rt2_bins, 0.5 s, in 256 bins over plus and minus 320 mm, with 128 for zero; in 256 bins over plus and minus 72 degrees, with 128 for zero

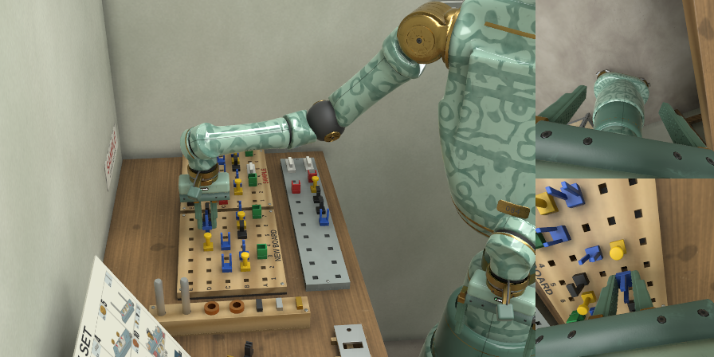R 283 -631 867, -1 1 -100, 59 -81 -1, 21. L 346 42 899, 0 0 -100, 0 -100 0, 110. Base. Camera 1315 165 1774, -73 -45 -52, -52 85 0

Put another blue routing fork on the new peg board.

0 128 128 125 128 128 128 254 128 128 128 128 128 128 0 128 128 128
